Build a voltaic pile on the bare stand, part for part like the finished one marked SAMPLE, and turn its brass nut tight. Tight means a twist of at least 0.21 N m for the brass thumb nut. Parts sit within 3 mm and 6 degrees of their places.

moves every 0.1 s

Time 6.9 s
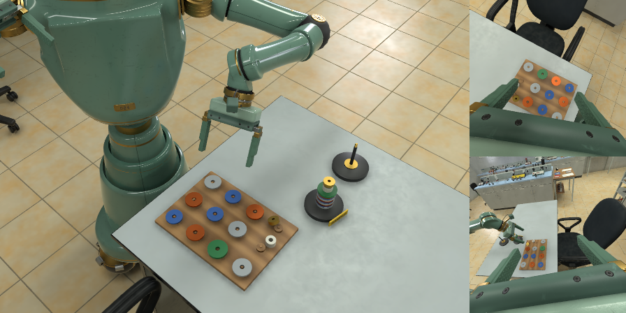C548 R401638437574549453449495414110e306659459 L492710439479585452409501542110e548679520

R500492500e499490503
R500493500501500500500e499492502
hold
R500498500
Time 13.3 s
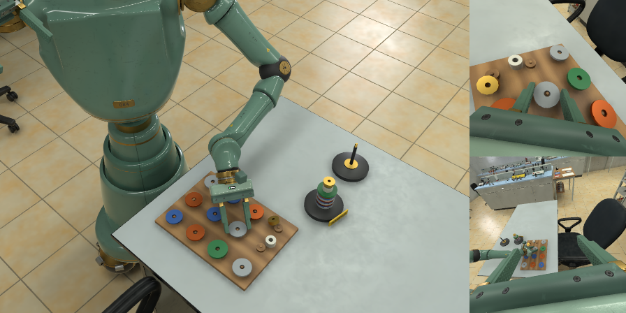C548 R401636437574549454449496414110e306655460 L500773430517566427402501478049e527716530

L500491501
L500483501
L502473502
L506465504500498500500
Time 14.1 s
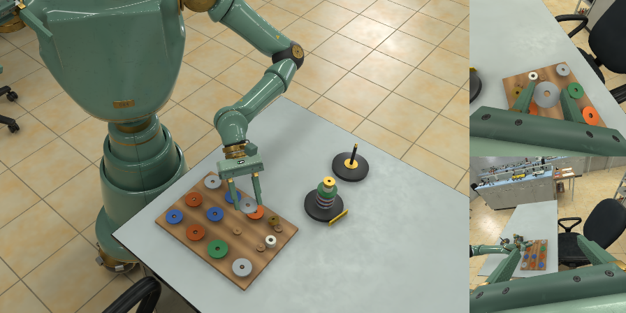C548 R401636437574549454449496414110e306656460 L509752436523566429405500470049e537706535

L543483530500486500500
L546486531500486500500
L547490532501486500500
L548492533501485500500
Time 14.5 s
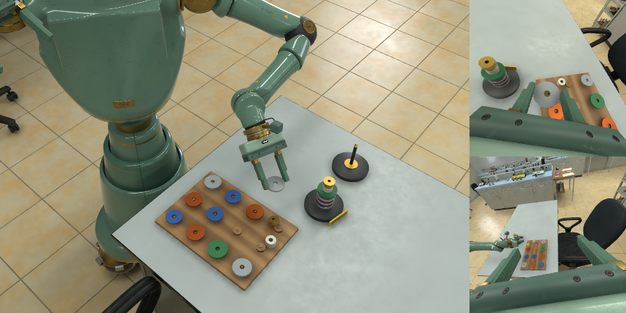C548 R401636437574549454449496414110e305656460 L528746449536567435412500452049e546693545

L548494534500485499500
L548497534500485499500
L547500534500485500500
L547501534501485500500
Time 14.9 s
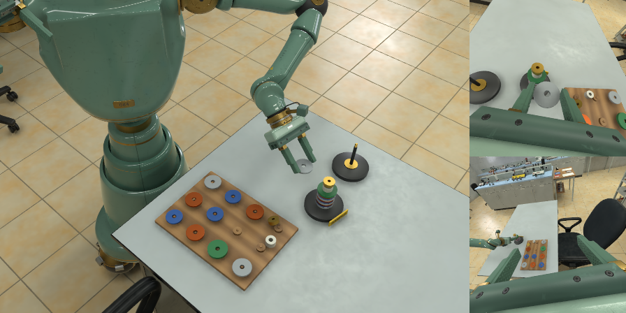C548 R401636437574549454449496414110e305656460 L548744463549566444425500434049e551674550

L547502534501485500500
L547503534501485500500
L547503535500485500500
L546503534500485499500
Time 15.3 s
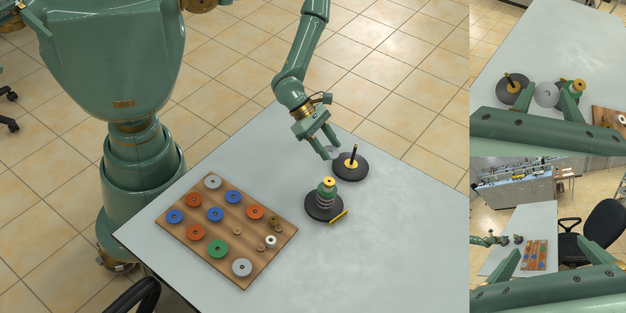C548 R401636437574549454449496414110e305656460 L568746477560567456441500420049e553658550

L543503532501486499500
L538502529501488500500
L528501521500491500500
L518501514500494500500
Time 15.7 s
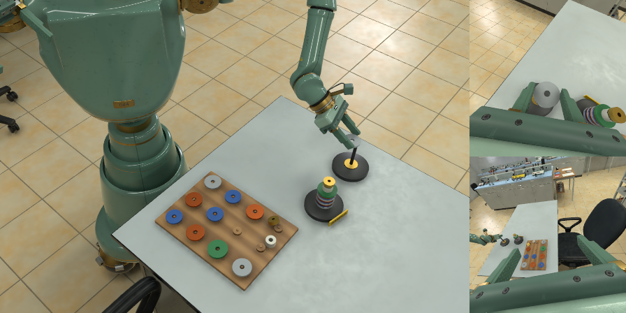C548 R401636437574549454449496414110e306655460 L584747489567566467455500411049e552651549

L508500507
hold
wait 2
L500500500
hold
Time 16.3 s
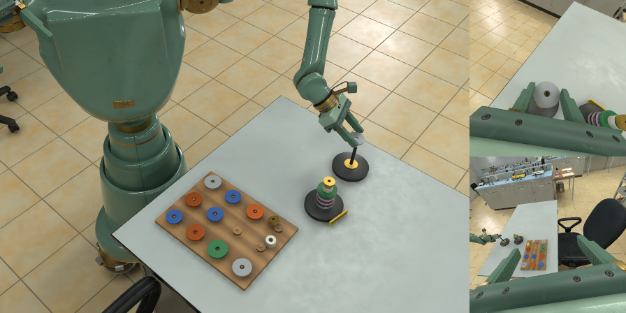C548 R401636437574549454449496414110e306655460 L587747490568566469458501409049e552651549

L502503498
L504507497
L503510498
L500511499
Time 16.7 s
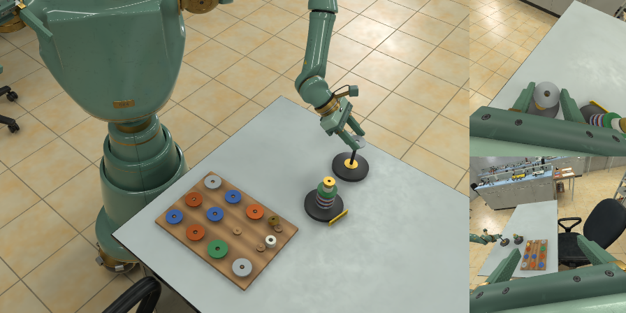C548 R401636437574549454449496414110e306655460 L588750489568567469458501409049e553655550

L500515500
L499520500
L500527500
L500532500
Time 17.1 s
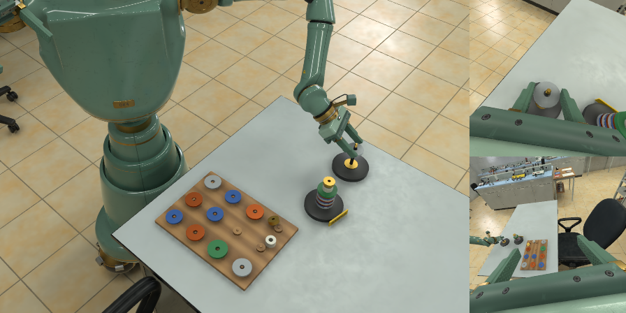C548 R401636437574549454449496414110e306655460 L588759489568567469458501409049e552665551

L499531500
L499526500
L500519500
L500512501
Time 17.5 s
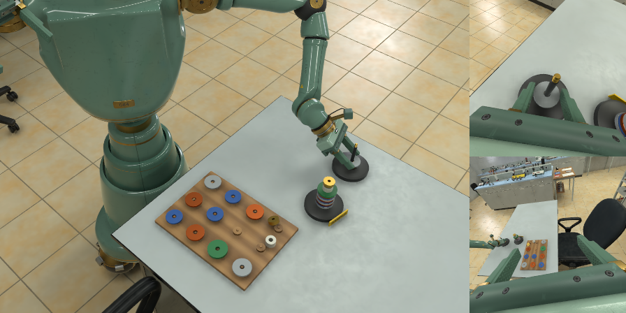C548 R401636437574549454449496414110e306655460 L588770489568567469457501409049e550678553

L500505501
hold
L500500500500499500500
hold
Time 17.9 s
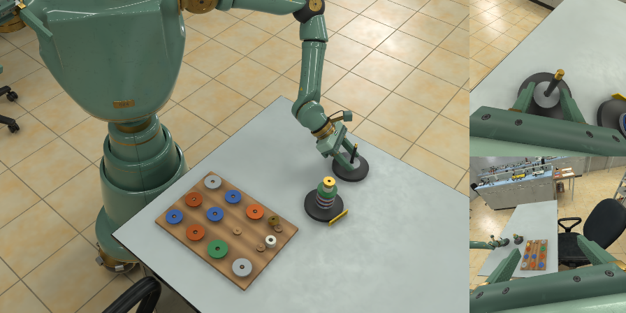C548 R401636437574549454449496414110e306655460 L588772489568566469458501409049e549680553

hold
L500500500500500500518
hold
hold
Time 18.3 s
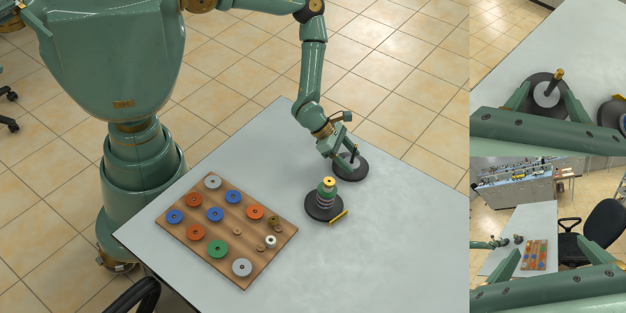C548 R401636437574549454449496414110e306655460 L588772489568566469458501409067e549680553

hold
L499498501
L494495503
L487491505500501500500
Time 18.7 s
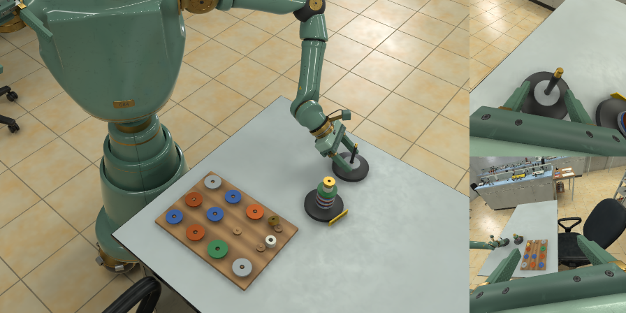C548 R401636437574549454449496414110e306655460 L586771490568566469458501409067e550679553

L475486506500502500500
L465482504500504500497
L456485497501508500500
L451489490501512500500
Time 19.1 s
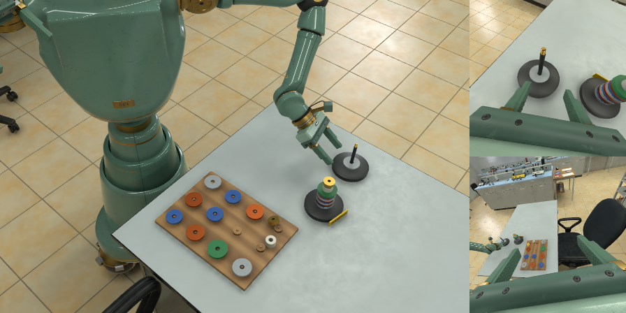C548 R401636437574549454449496414110e306655460 L570764490565567464450501413064e551672553

L449493484500514501500
L448495480500516501500
L448496478500517501500
L448496478500517501500
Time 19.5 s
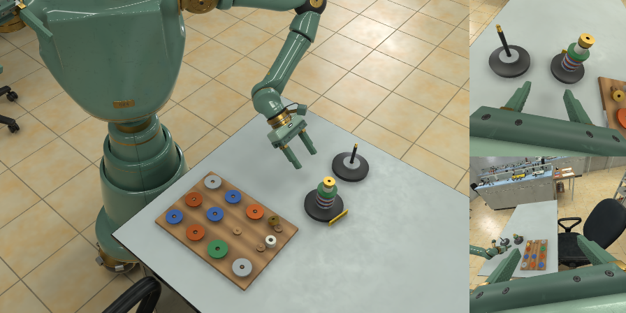C548 R401636437574549454449496414110e306655460 L548762482554568450431501427064e550676554

L448496479500516501500
L448495479500516500500
L447496479500517500500
L447496479500517501500
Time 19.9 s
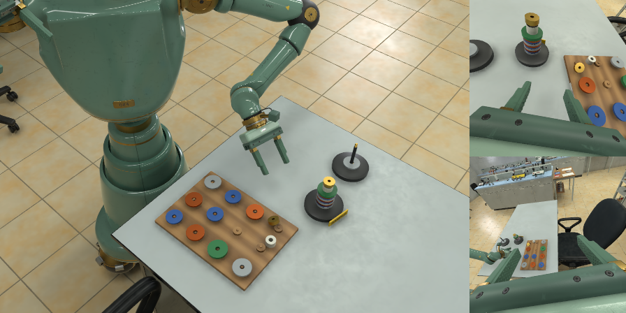C548 R401636437574549454449496414110e306655460 L525761473540568439416501446064e547687554

L447496480500516501500
L448496481501516501500
L451496482500516501500
L457496484500514501500
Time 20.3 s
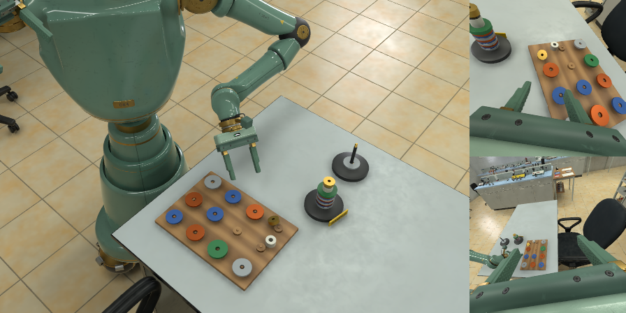C548 R401636437574549454449496414110e306655460 L504759465525569432406501466064e541699551

L468497488500510501500
L480498492500506501500
L490499497500503501500
hold
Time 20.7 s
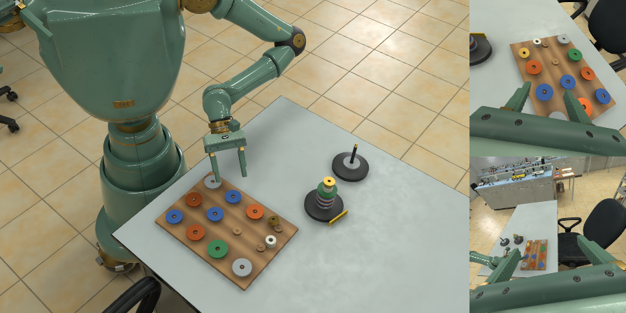C548 R401636437574549454449496414110e306655460 L496758463519570431403500474064e538704547

hold
hold
L501506498
L502512496
L503519494
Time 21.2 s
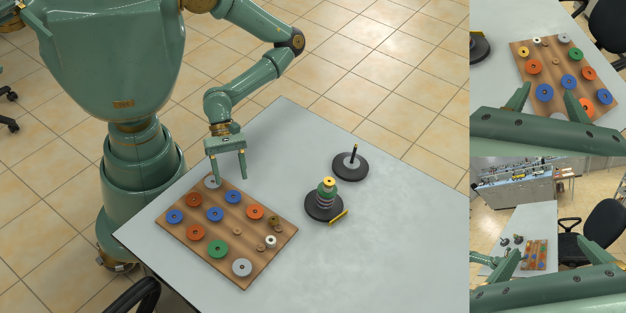C548 R401636437574549454449496414110e306655460 L496761462519570431403500474064e538705547

L503523492
L502523493
L502519494
L502514496
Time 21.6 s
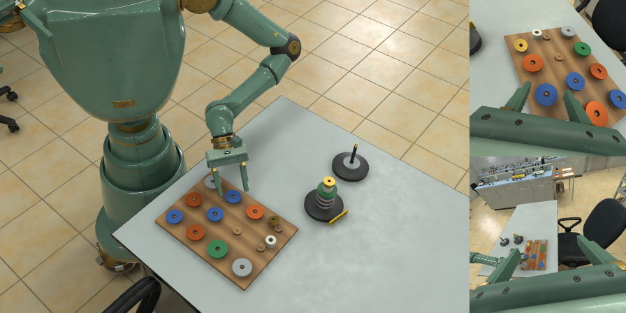C548 R401636437574549454449496414110e306655460 L497770458519570431403500474064e535709546

L501510498
L500505499
hold
hold
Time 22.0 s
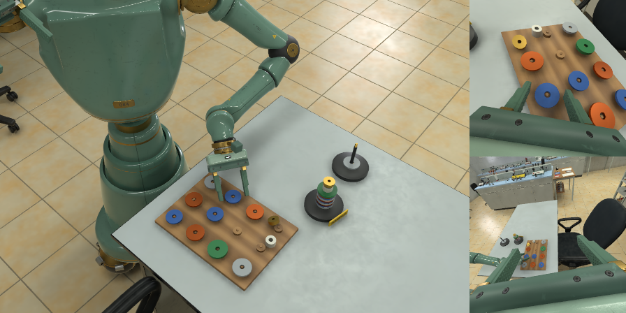C548 R401636437574549454449496414110e306655460 L498773458518570431403500474064e534710545

L500500501500500499460
L499500500500500499460
L499500500500500500460
L499499501500500500490
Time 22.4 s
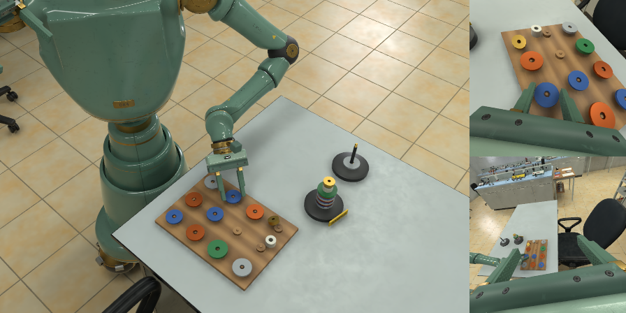C548 R401636437574549454449496414110e306655460 L497773458519569431403500474046e534711545

L500499501500500500490
L500498501500500500490
L500492500
L501485501
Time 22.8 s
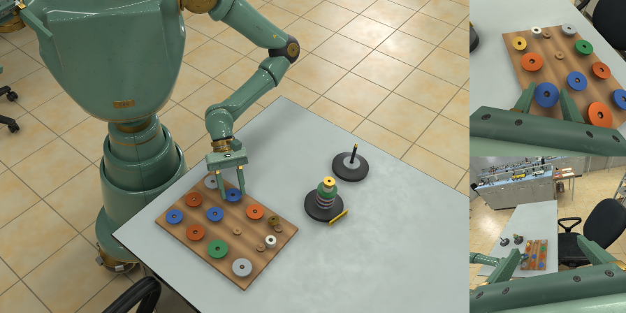C548 R401636437574549454449496414110e306655460 L497771458519569431403500474046e534710545

L509477504500497500500
L519473507500494500500
L533475512500491500500
L543481515500488500500
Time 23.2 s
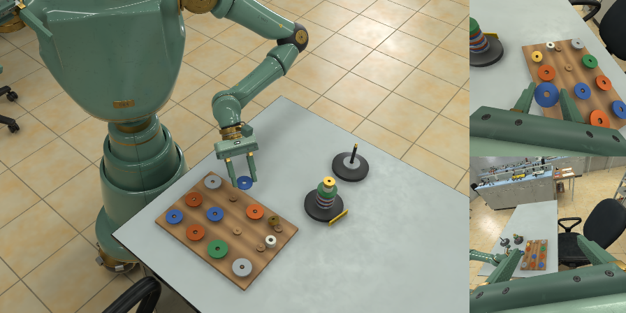C548 R401636437574549454449496414110e306656460 L508761462526570433406500465046e540702548

L548484517500487500500
L549484517500486500500
L548484517500486500500
L548485518500486499500
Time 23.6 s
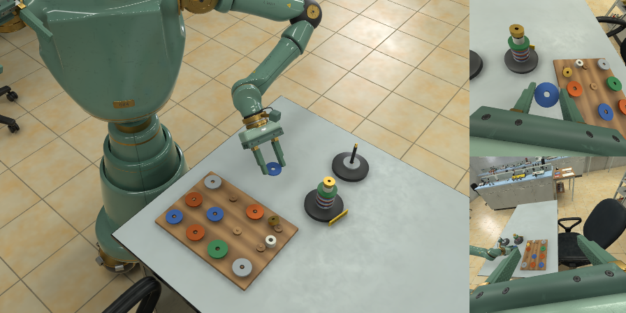C548 R401636437574549454449496414110e305656460 L529754469538569439415500447046e548685552

L548485518500486499500
L548486518500486500500
L549488518500486500500
L550490519500486500500
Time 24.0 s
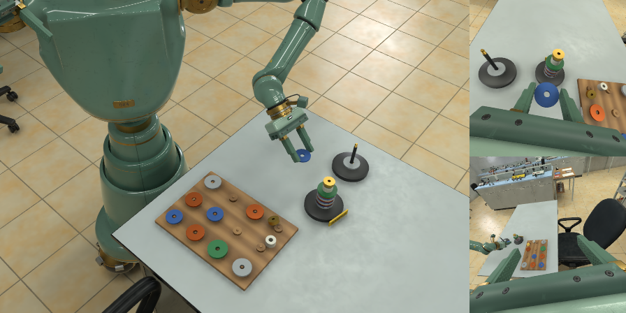C548 R401636437574549454449496414110e305656460 L550748476550569448428499431046e552666551

L550492519501486500500
L549494519501486500500
L549497519500486500500
L549499519500486500500
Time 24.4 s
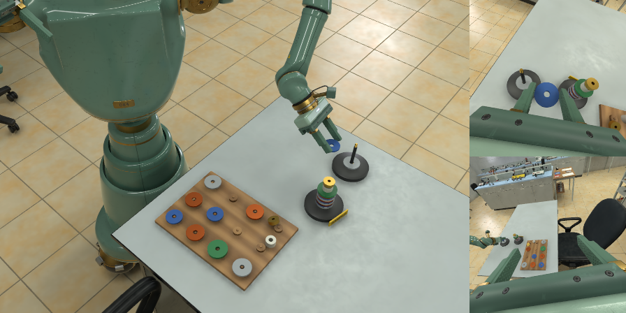C548 R401636437574549454449496414110e305656460 L571746484559569459444499417046e552652549

L545501518501487500500
L539501516500488500500
L528501512500491499500
L518500508500495499500
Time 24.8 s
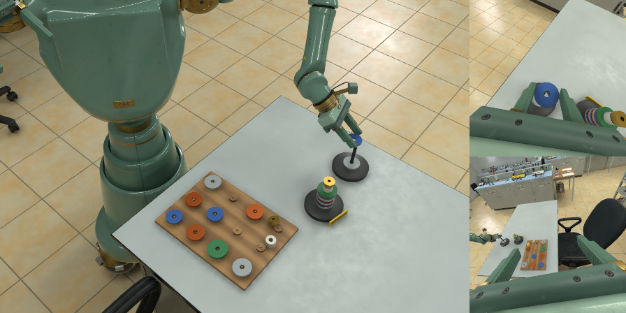C548 R401636437574549454449496414110e306655460 L586747490565569468457500410046e552650549

L508500504
L502500502500499500500
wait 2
L500499500
hold
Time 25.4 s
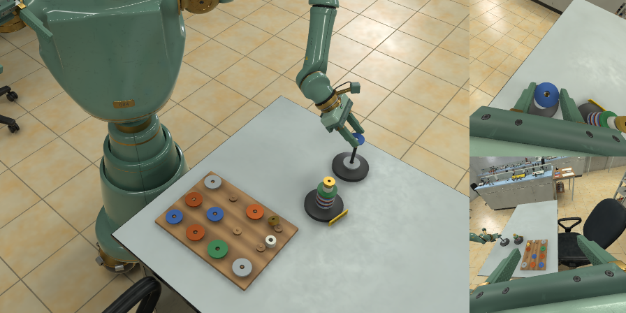C548 R401636437574549454449496414110e306655460 L587747490566569469458499409046e552650549

L501501499
L502506497
L502509497
L501510498
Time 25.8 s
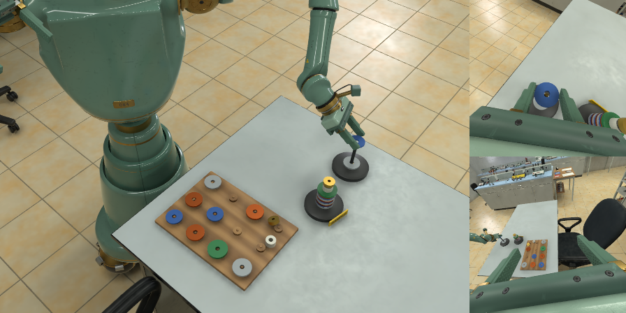C548 R401636437574549454449496414110e306655460 L588749489565569470458500409046e552653549

L500512499
L500515500
L500521501
L499529501
